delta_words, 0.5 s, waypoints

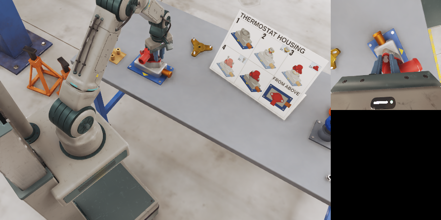R -5 1032 948, 0 100 1, -83 1 -56, 18. Base. Camera 1144, 2 84 54, 100 -2 0

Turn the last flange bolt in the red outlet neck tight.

R right 1 away 1 ccw 41 open 4 B500500500
